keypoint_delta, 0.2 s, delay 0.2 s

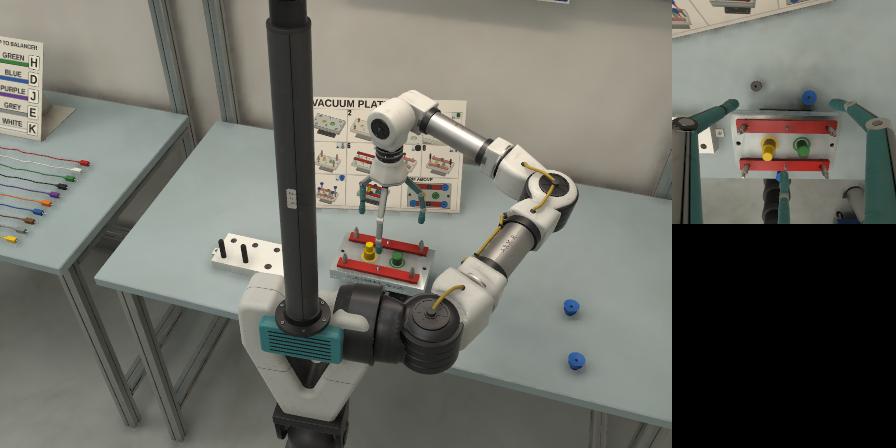R 97 1105 1169, 1 100 -4, 69 -3 -72, 153, tips 0 -83 200, 72 41 200, -71 42 199. Base. Camera 1246, -2 68 73, 100 2 0

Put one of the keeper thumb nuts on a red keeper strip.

R485486523503497451491504555t500521500i483490500m518490500 B500500500
